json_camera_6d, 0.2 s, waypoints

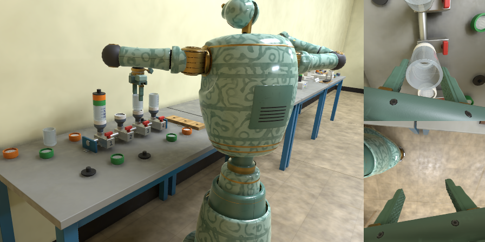R 536 -243 1603, -5 95 30, 35 -26 90, 73. L -228 -123 1468, -5 95 30, 58 27 -77, 55. Base. Camera 542, 5 -95 -30
{"right": {"position": [0.536, -0.243, 1.603], "rotation": [-0.937, -0.150, 0.316, 0.347, -0.264, 0.900], "gripper": 0.073}, "left": {"position": [-0.228, -0.123, 1.468], "rotation": [0.816, -0.135, 0.563, 0.576, 0.273, -0.770], "gripper": 0.055}, "base": [0.000, 0.000, 0.000]}

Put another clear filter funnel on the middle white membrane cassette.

{"right": {"position": [0.536, -0.243, 1.603], "rotation": [-0.937, -0.150, 0.316, 0.347, -0.264, 0.900], "gripper": 0.073}, "left": {"position": [-0.227, -0.118, 1.470], "rotation": [0.816, -0.136, 0.562, 0.576, 0.273, -0.770], "gripper": 0.052}, "base": [0.000, 0.000, 0.000]}
